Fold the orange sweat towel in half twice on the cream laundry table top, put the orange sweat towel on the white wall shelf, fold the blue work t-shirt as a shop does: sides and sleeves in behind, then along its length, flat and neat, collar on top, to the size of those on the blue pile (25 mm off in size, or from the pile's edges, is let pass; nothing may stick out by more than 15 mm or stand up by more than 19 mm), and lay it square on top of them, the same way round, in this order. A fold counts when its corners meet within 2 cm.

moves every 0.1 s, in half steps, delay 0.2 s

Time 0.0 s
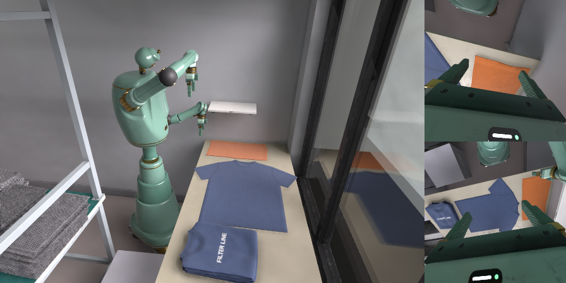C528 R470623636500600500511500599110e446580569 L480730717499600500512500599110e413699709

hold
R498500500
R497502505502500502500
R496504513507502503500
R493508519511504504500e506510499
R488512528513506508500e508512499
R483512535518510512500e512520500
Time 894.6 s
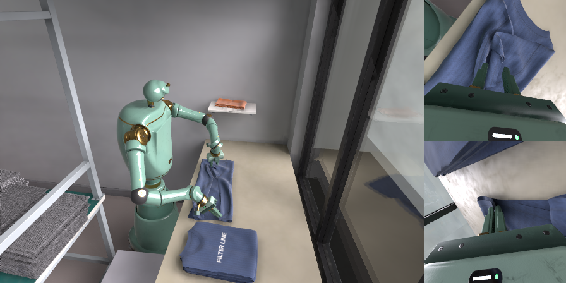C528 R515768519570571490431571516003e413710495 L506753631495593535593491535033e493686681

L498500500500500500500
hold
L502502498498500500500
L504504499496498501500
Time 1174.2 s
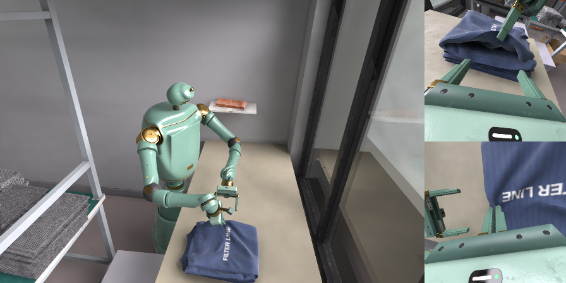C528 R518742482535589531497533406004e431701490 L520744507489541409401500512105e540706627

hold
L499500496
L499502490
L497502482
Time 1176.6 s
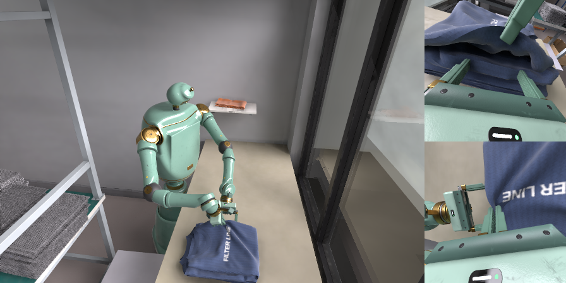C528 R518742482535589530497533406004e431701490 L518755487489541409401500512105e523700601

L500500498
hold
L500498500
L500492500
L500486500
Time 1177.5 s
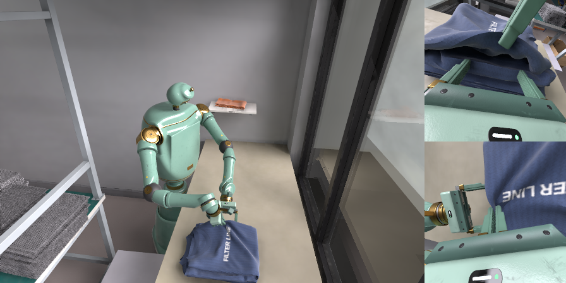C528 R518742482535589531497534406004e431701490 L517752487489541409401500512105e527699603

L501478520
L500480526
L503484532e524514537
L503486536e522516543
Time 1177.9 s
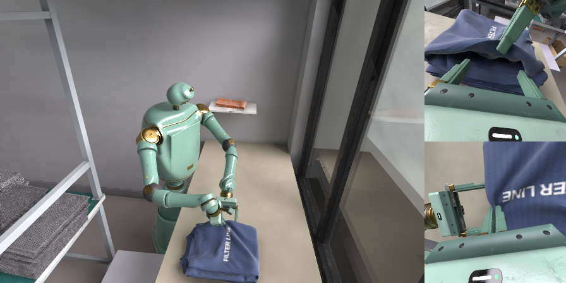C528 R518742482535589531497534406004e431701490 L518747490489541409401500512105e532700609

L502488542e523516547
L503490546e523516549
L505492546e521514547
L504494542e518512542
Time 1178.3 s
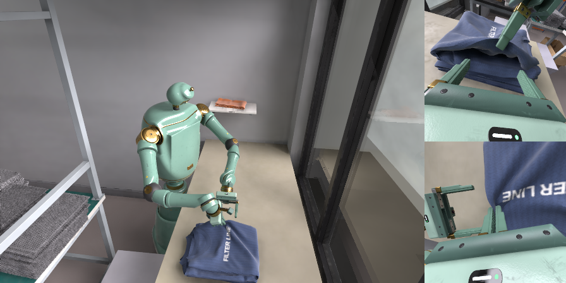C528 R518742482535589531497534406004e431701490 L519744498489541409401500512105e537704619

L503498534e513508532
L501498522e507506523
L500498512e504502512
L499500504e503500504
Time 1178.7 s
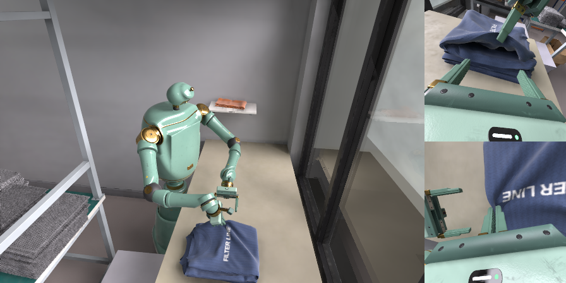C528 R518742482535589531497533406004e431701490 L520743507489541409401500512105e540706627

hold
hold
R501500504
R501502508498500500500
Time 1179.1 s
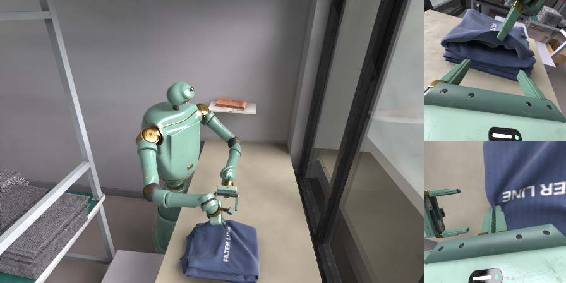C528 R518742482535589531497533406004e431701490 L520743507489541409401500512105e540706627

R500506514494500501500
R500508516492502501500
R503512518492504501500
R503516518492502503500
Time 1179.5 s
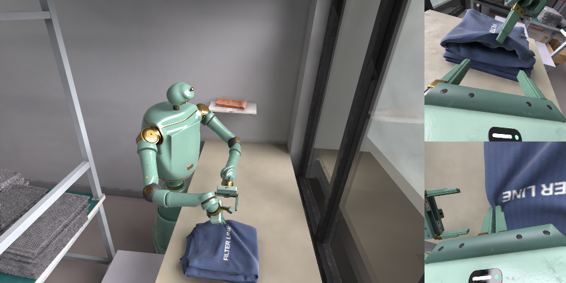C528 R518744484535590527496530405004e430702491 L520743507489541409401500512105e540706627

R501518518492502503500
R500518514492504501500
R501518510492502501500
R501518508494502501500
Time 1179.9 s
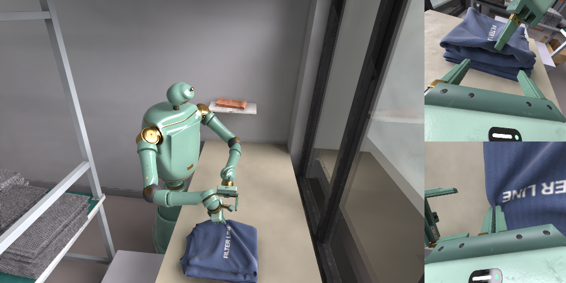C528 R518748488534592520494524403004e429704492 L520743507489541409401500512105e540706627

R501516508494502501500
R499510506
hold
R498500500
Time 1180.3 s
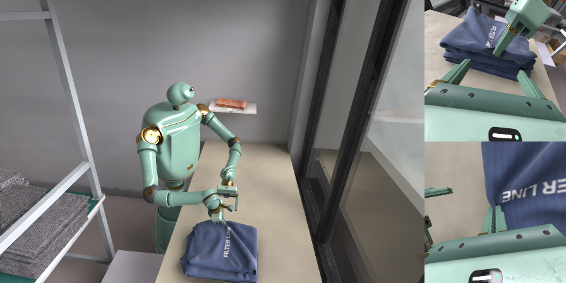C528 R519751489533593516492520402004e429706493 L520743507489541409401500512105e540706627

hold
hold
R500498500500500502510
R500496500500500502512
hold
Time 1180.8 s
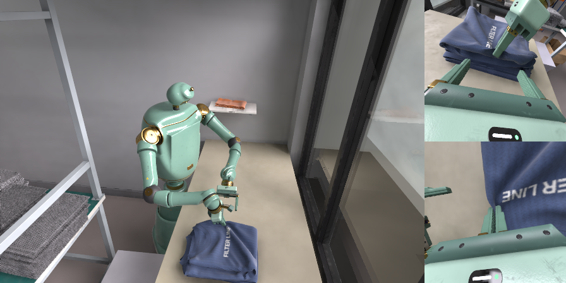C528 R519751489532593516492520402016e430705493 L520743507489541409401500512105e540706627

R498496500498500500508
R498494500
hold
hold
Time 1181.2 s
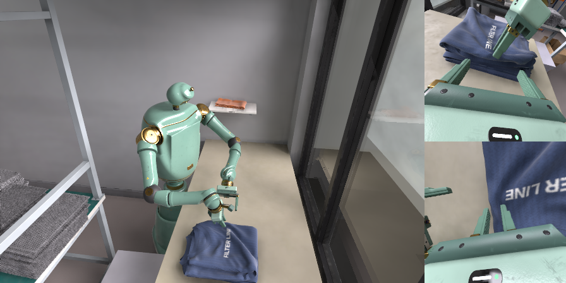C528 R518750489532593516492519402024e430705493 L520743507489541409401500512105e540706627

hold
R500490500
R498478500498502500506
R498466498496502501500
R495460497496502501508
